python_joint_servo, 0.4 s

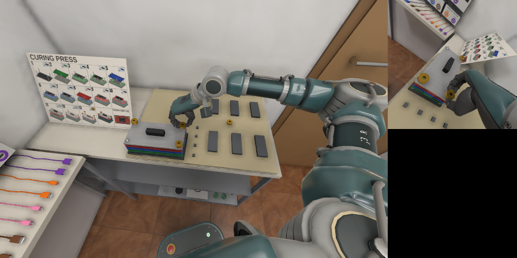R joints 80 58 -86 114 91 -51 -13, 483 -90 111, 0 0 -100, 41 91 0, 19, tips 15 30 123, 24 64 125, 6 64 125, -10 41 58, -21 40 53. Torso joints 607. Base. Head -17 53. Camera 124 -26 570, 57 -17 -80, -29 -96 0
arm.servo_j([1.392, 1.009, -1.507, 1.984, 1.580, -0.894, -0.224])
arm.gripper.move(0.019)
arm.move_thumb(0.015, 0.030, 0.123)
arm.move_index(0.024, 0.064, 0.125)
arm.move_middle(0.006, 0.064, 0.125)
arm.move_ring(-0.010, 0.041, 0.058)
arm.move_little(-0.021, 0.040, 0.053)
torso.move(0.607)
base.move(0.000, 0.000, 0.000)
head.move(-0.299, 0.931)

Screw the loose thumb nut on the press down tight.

arm.servo_j([1.185, 0.970, -1.294, 2.197, 0.922, -1.181, 0.789])
arm.gripper.move(0.005)
arm.move_thumb(0.019, 0.043, 0.119)
arm.move_index(0.023, 0.057, 0.123)
arm.move_middle(0.006, 0.058, 0.122)
arm.move_ring(-0.011, 0.042, 0.056)
arm.move_little(-0.021, 0.041, 0.051)
head.move(-0.297, 0.931)
